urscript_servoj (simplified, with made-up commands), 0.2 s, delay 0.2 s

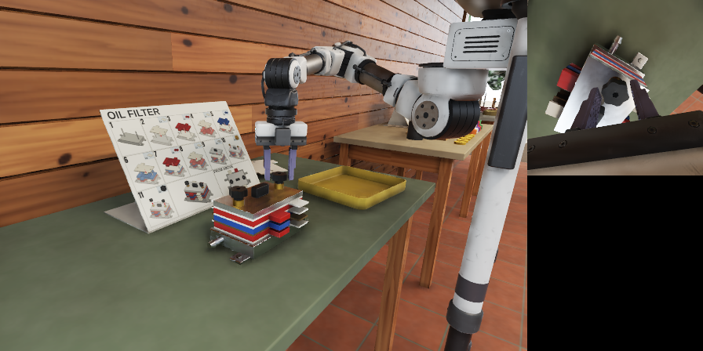R joints 29 109 -85 130 108 -82 147, 523 224 126, 0 0 -100, -73 -69 0, 43. Torso joints 590. Base. Camera 96 832 346, 59 -76 -29, -79 -62 2
servoj([0.5055, 1.9088, -1.4844, 2.2655, 1.8840, -1.4225, 2.5624])
rq_move(154)
set_torso([0.590])
set_base([0.000, 0.000, 0.0000])

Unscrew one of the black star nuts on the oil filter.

servoj([0.5055, 1.9108, -1.4847, 2.2658, 1.8851, -1.4210, 2.5799])
rq_move(196)
